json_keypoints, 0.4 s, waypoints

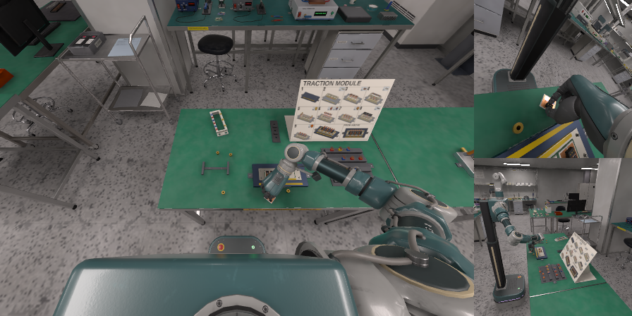R 319 -150 17, -7 6 -100, -75 66 9, 1, tips 15 34 124, 16 55 125, 7 44 73, -10 41 65, -22 39 59. Base. Head 0 60. Camera 119 -4 690, 50 0 -87, 0 -100 0
{"arm": {"points": [327.0, -157.1, 136.5, 326.3, -156.5, 16.0, 310.9, -143.0, 17.9], "thumb": [15.0, 33.8, 124.2], "index": [16.2, 55.2, 125.3], "middle": [6.7, 43.6, 72.8], "ring": [-9.5, 40.6, 64.7], "little": [-21.5, 39.3, 58.8]}, "base": [0.0, 0.0, 0.000], "head": [0.002, 1.050]}

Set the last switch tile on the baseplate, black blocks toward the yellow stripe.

{"arm": {"points": [326.9, -157.0, 144.9, 326.0, -156.2, 24.5, 311.0, -143.1, 26.4], "thumb": [15.2, 37.2, 124.2], "index": [16.3, 52.3, 124.3], "middle": [6.7, 43.5, 71.7], "ring": [-9.5, 40.6, 63.8], "little": [-21.4, 39.3, 57.9]}, "base": [0.1, 0.0, 0.000]}
